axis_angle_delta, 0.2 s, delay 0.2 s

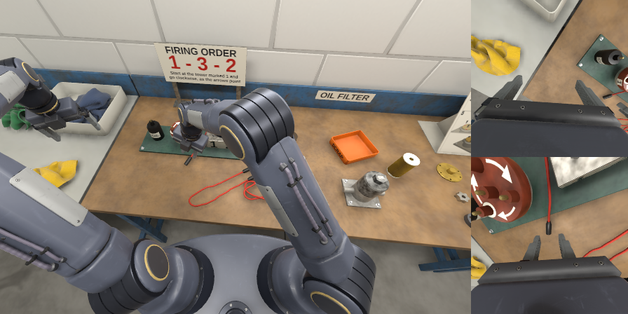R 473 177 82, 6 24 -97, -36 -90 -25, 37. L 468 518 208, 14 6 -99, 40 -92 0, 110. Base. Head 0 56. Camera 44 3 700, 55 0 -83, 0 -100 0

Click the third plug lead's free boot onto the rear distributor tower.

right position: 0.3 1.1 -2.8; rotation: 0.23 0.41 -0.88 6.3
left position: 0.0 0.0 0.0
base: 0.0 0.0 0.0
